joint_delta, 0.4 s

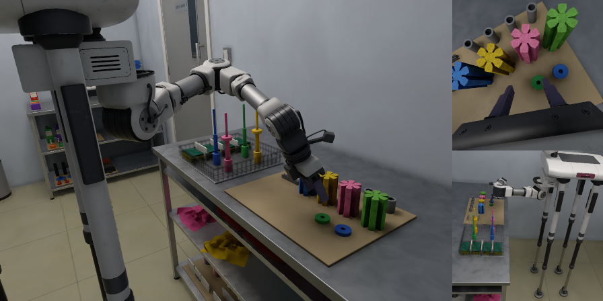R joints -30 101 99 132 115 75 -92, 634 -228 85, 43 -11 -89, -26 -97 0, 58. Torso joints 628. Base. Camera 66 -739 471, 47 81 -33, 85 -52 -5

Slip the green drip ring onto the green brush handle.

R552472536469539502473500 B500500500
